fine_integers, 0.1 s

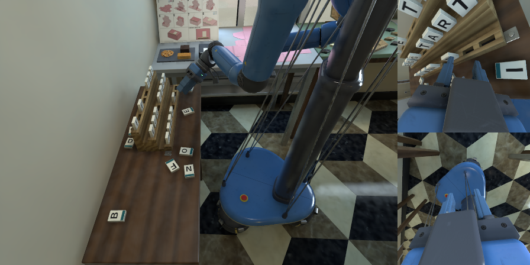R 186 -205 804, 7 1 -100, -48 -87 -4, 44. L 461 67 902, 49 61 -63, -5 -70 -72, 44. Base. Camera 26 763 1489, 32 -60 -73, -91 -42 -5
18607,-20479,80433,-30149,7789,-1022,4368,46052,6660,90209,-22920,3086,-5710,4370,0,0,0

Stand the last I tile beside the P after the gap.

18576,-20445,80444,-30146,7791,-1022,4368,46481,4218,89817,-23105,6766,-1837,4370,-12,17,1
